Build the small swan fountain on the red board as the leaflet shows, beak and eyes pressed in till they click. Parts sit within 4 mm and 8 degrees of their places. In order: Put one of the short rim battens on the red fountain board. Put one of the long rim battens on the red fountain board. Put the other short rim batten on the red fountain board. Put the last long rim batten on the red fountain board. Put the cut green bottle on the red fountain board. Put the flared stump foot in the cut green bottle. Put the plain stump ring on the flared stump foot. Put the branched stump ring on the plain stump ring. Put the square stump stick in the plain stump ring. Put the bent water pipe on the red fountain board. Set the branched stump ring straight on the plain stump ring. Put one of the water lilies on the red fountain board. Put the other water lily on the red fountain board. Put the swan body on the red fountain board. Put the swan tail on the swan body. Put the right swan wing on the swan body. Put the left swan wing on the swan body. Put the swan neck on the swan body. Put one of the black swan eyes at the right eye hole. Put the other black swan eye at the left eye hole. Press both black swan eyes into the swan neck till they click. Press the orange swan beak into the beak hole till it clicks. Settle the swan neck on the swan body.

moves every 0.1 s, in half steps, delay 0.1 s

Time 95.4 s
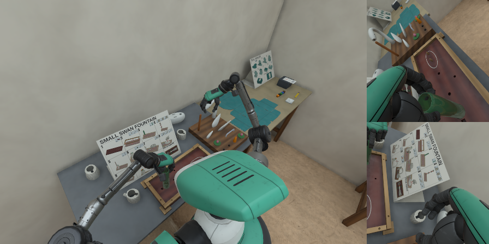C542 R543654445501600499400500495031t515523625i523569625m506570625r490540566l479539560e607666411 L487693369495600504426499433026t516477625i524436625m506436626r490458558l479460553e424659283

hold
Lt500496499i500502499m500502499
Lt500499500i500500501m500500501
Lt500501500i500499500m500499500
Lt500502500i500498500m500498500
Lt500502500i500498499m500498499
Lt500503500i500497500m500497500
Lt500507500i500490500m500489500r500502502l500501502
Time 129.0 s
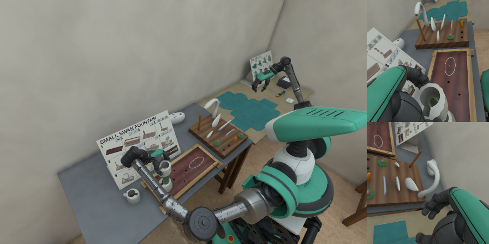C542 R632654505501600499400500494031t515523625i523569625m506570625r490540566l479539560e697666471 L484681368532594491471501404058t515490624i524415626m506417625r490457556l479461553e520656298

L500552500
L500556500
L500556498
L500554498
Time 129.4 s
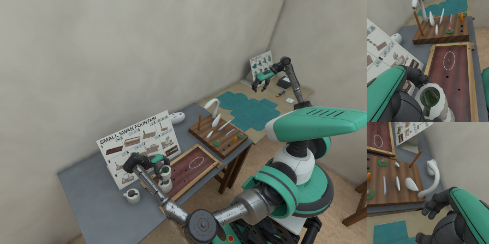C542 R632654505501600499400501494031t515523625i523569625m506570625r490540566l479539560e697666471 L484692368532594491471501404058t515490624i524415626m506417625r490457556l479461553e521659297

L502544500
L502532500
L500524500500498502500
L500518500
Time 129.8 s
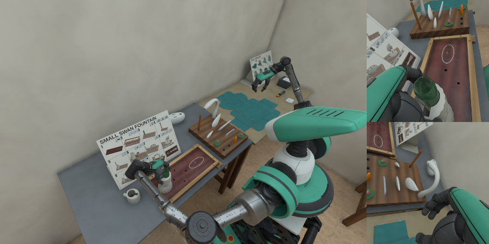C542 R632654505501600499400501494031t515523625i523569625m506570625r490540566l479539560e697666471 L484702368532594491471501404058t515490624i524415626m506417625r490457556l479461553e521661296

L500510498
hold
hold
hold
L500500500t500493500i500504500m500503500l500501501
